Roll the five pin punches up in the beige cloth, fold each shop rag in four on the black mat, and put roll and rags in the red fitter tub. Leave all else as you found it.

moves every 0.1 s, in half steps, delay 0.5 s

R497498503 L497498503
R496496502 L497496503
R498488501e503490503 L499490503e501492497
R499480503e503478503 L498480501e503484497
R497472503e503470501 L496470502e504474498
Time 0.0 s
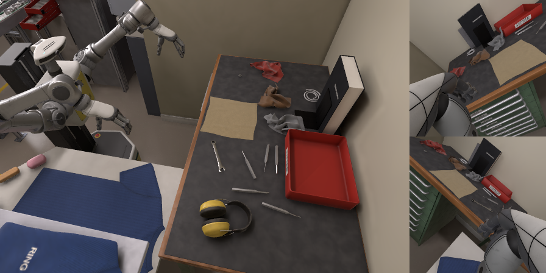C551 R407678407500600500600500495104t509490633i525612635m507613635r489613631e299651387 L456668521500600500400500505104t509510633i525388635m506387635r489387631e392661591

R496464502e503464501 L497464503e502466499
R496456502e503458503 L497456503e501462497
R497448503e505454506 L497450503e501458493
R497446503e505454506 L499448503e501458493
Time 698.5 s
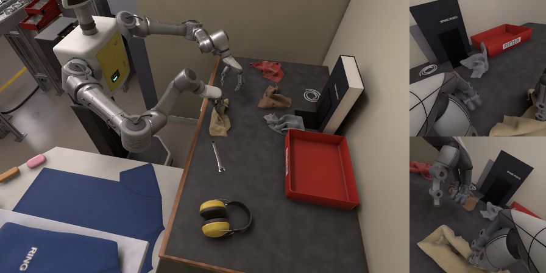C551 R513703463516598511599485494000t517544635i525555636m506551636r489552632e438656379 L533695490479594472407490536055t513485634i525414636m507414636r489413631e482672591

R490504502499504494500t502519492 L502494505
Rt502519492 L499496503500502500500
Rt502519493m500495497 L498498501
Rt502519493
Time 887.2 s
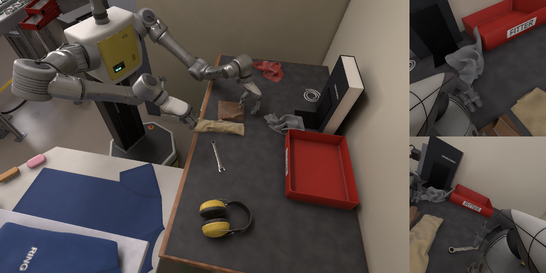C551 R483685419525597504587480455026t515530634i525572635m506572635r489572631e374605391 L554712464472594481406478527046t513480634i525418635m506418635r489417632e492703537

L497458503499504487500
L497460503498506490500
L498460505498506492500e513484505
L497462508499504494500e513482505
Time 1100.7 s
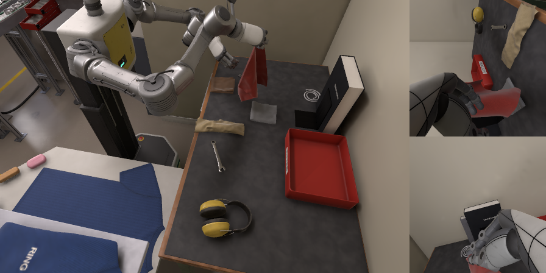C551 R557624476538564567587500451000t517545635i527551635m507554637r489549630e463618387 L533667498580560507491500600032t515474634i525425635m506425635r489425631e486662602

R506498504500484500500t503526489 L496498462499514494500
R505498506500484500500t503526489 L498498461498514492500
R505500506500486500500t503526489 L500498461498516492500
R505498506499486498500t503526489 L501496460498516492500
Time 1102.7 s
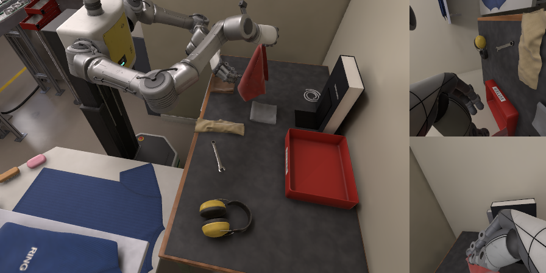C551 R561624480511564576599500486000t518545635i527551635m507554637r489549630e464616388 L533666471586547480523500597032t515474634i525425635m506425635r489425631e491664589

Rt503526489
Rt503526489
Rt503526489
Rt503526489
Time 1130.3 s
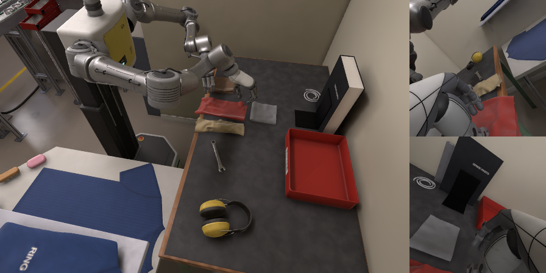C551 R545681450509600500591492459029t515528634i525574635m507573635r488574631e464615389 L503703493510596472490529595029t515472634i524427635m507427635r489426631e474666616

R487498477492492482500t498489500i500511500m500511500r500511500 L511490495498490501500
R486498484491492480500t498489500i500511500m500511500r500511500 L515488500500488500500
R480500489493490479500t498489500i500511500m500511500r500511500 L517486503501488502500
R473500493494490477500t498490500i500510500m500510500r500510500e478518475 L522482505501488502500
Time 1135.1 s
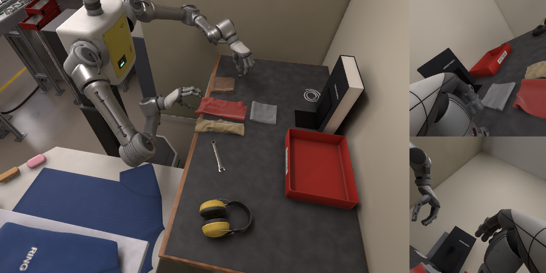C551 R487695464592538503538408501080t511503634i525599635m507599635r488600631e435679379 L550689510519595475441531575029t515472634i524427635m507427635r489426631e477662614

R497528521 L494524478491522495500
R498528521501498497500 L496524477492522497500
R500530520501496497500 L496524477490522498500
R501532517 L497524475490522498500
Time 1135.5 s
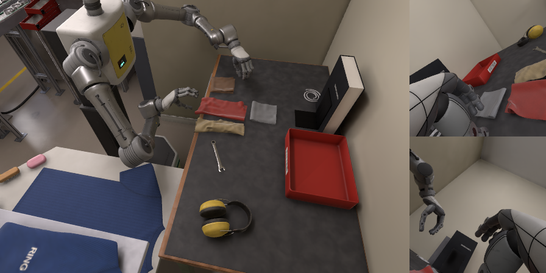C551 R483700469594533505533406502080t511503634i525599635m507599635r488600631e431687383 L549694505518593467457537582029t515472634i524427635m507427635r489426631e478661613

R502534519e506514522 L496526471490524498500
R502536519501498502500e506514523 L495528469490524498500
R502540519e504516523 L495528469490522498500
R501542517498498501500 L496530471491522500500
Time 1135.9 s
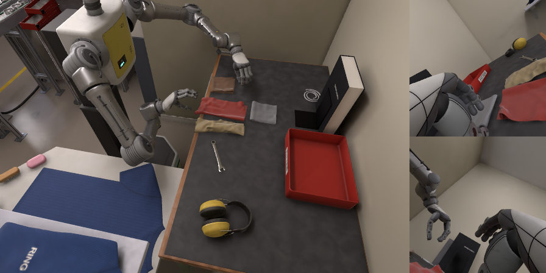C551 R483706474595531507530405502080t511503634i525599635m507599635r488600631e431692388 L549700500514590458472544585029t515472634i524427635m507427635r489426631e481660610

R499536516 L495526474491520500500
R500530513501498502500 L495522476493516499500
R501522511501498502500 L496516482496512500500
R499516507 L497510488497508499500
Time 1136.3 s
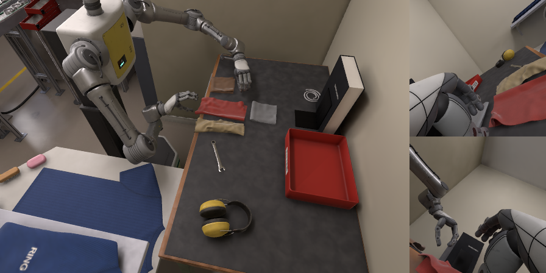C551 R484715478595531508531405502080t511503634i525599635m507599635r488600631e431696393 L548706494507586449488551585029t515472634i524427635m507427635r489426631e483668601

R497508503 L498504495
L497500499500502500500
hold
hold
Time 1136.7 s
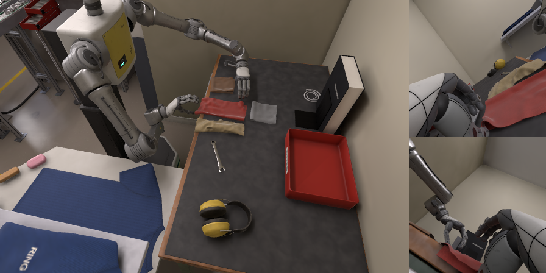C551 R485722482595531509531405503080t511503634i525599635m507599635r488600631e430699397 L547712488500582443500557582029t515472634i524427635m507427635r489426631e484675592

L500500496
L502500490
L503502488
L504502485
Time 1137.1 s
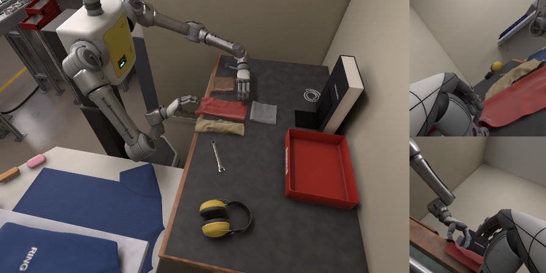C551 R485724483594531510531405503080t511503634i525599635m507599635r488600631e430700397 L547713487499582442502558582029t515472634i524427635m507427635r489426631e484676590

L502502479
L500502476
L499500474
L500498476e510494478
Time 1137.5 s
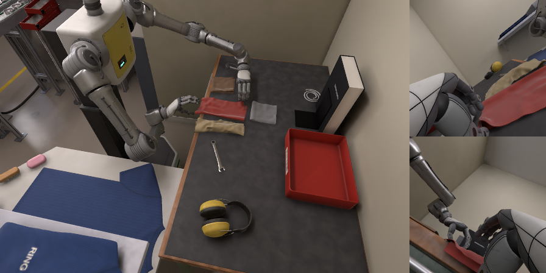C551 R485724483594531510531405503080t511503634i525599635m507599635r488600631e430700397 L548713486498582443502557582029t515472634i524427635m507427635r489426631e484676588

L507498481
L517496488
L522494494
L525492497
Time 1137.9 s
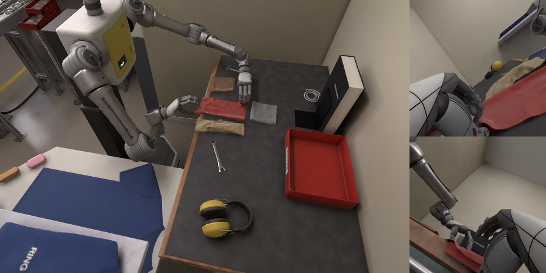C551 R485724483594531510531405503080t511503634i525599635m507599635r488600631e430700397 L549714481498582443502557582029t515472634i524427635m507427635r489426631e486677584

L524492500
L520492506
L515490513
L508488518
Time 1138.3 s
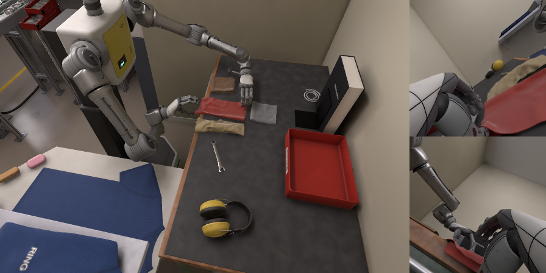C551 R485724483594531510531405503080t511503634i525599635m507599635r488600631e430699397 L552714478498582443502557582029t515472634i524427635m507427635r489426631e488675579

L506488523
L505488526
L505488526
L502488523
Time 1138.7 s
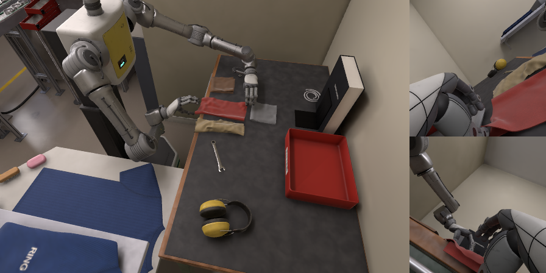C551 R485724482594531510531405503080t511503634i525599635m507599635r488600631e430699397 L557713478498582442502558582029t515472634i524427635m507427635r489426631e490673576

L502490523500498500500
L500488524e502490514
L500488524
L500488524
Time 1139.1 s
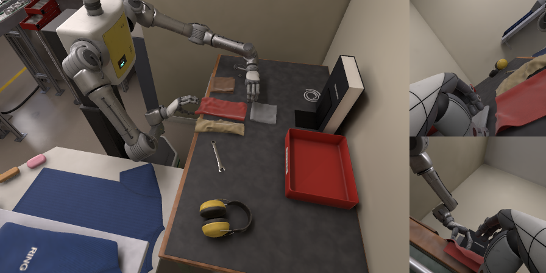C551 R485724483594531510531405503080t511503634i525599635m507599635r488600631e430699397 L559711483499582443502557582029t515472634i524427635m507427635r489426631e490672578

L498490525
L497490523502498499500
L497490523
L496488524501498502500
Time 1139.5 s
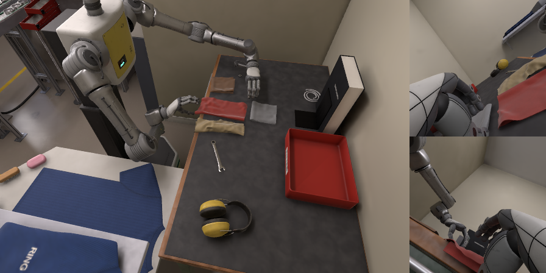C551 R485724483594531510531405503080t511503634i525599635m507599635r488600631e430700397 L560709489499582443502557582029t515472634i524427635m507427635r489426631e490670583

L496488524501498502500
L496490524502498499500
L494490525
L491490524500498500500
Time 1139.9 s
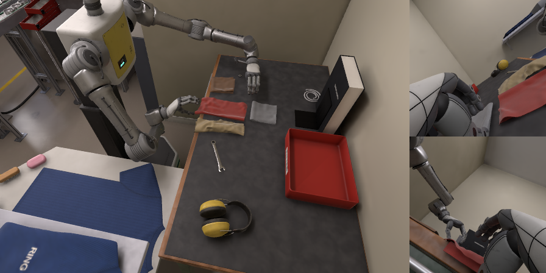C551 R485724483594531510531405503080t511503634i525599635m507599635r488600631e430699397 L560707494500582443501557582029t515472634i524427635m507427635r489426631e489670587

L491490524
L491490524502498499500
L491488524e497488521
L489488525501498502500
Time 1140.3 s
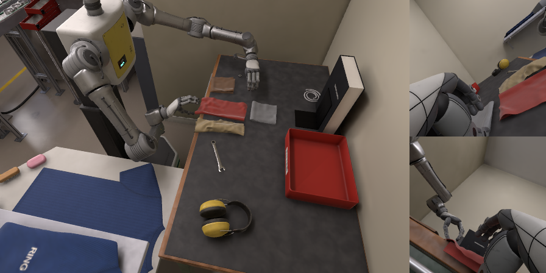C551 R485724483594531510531405503080t511503634i525599635m507599635r488600631e430699397 L560705499501583444500556583029t515472634i524427635m507427635r489426631e487669592

L489490525501498502500
L489490525502498499500
L488492521
L488492517500498500500
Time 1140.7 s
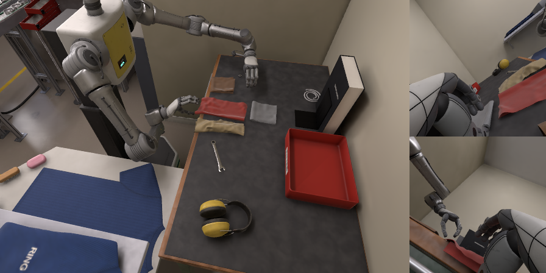C551 R485724483594531510531405503080t511503634i525599635m507599635r488600631e430700397 L559703505502583445498555583029t515472634i524427635m507427635r489426631e485668598

L492494512
L495496509
L495496504
L496496500
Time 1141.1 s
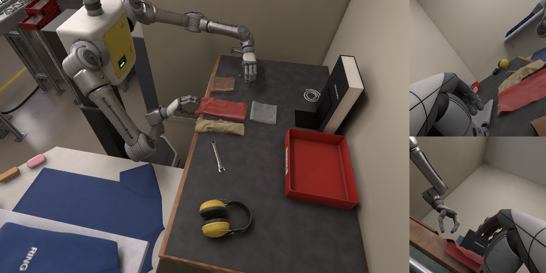C551 R485724483594531510531405503080t511503634i525599635m507599635r488600631e430700397 L557701510503584445497555584029t515472634i524427635m507427635r489426631e483667603

hold
hold
R507496497t500499500i500499500m500499500r500499500
R515494495m499500500
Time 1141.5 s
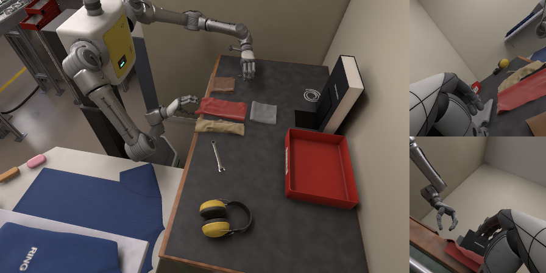C551 R485724483594531510531405503080t511503634i525599635m507599635r488600631e430700397 L556701513503584445496555584029t515472634i524427635m507427635r489426631e481666606

R518494496t500504500i500497500m500498500
R517494499t500499500i500499500r500499500
R517494499t500502500i500499500r500499500e516488501
R517494499t500502500i500497500m500498500r500498500
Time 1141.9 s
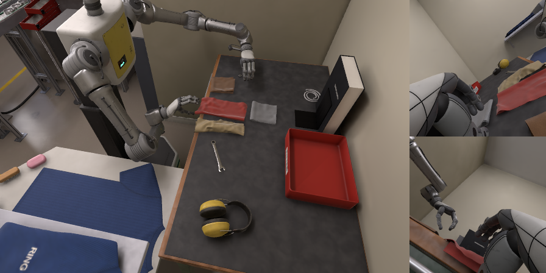C551 R485724482594531510531405503080t511503634i525599635m507599635r488600631e430699397 L555701513503584445496555584029t515472634i524427635m507427635r489426631e481666606

R515494500t500499499i500499500m500499500
R515494500t500501500i500499500m500498500r500498500
R515494500i500499500
R513496500t500507500i500495500m500497500r500497500
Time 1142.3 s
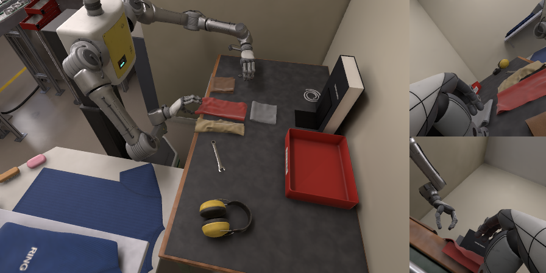C551 R490723482594531510531405503077t511503634i525597635m507597635r488598631e433698397 L556700513503584445496555584029t515472634i524427635m507427635r489426631e481666606

R511496499t500502500i500498500m500498500r500498500
R510494498t501503500i500498500m500497500r500497500
Rt500501500i500498500m500499500
R499496498t500507500i500495500m500498500r500497500
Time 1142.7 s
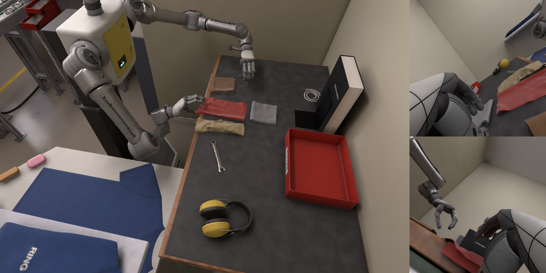C551 R494722482594531509531405503074t511505634i525595635m507595635r488596631e434696397 L556701513503584445496555584029t515472634i524427635m507427635r489426631e481666606

R497496497t501515499i499491499m500496499
R497496497t501517499i499491500m500495500r500496500
R495494498t501523497i499490499m500494499r500494500
Rt501519498i500495500m500497500
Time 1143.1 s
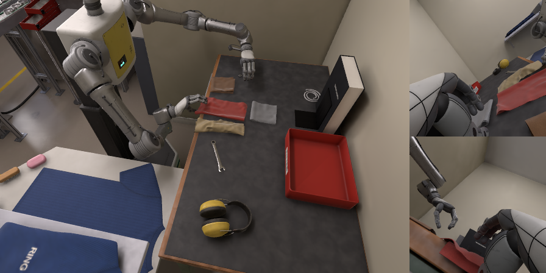C551 R496721482594531510531405503068t512508634i525592635m507593635r488593631e435696397 L556701513503584445496555584029t515472634i524427635m507427635r489426631e481666606

R493492499t501519498
R491490500t500514499i500503500m500501500
R491490500t501520498i500499500m500499500
R489490501t502523497i500495499m500495499r500498500
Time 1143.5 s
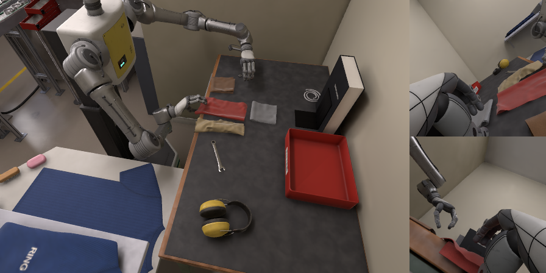C551 R496722482594532510532405503058t512510634i524581635m507588635r488589631e435696397 L556701513503584445496555584029t515472634i524427635m507427635r489426631e481666606

Rt502529496i500491499m500493499r500495500
R494496496t502523495i500489498m500490499r500492500
Rt498490502i501507501m500499501r500498500
Rt497483504
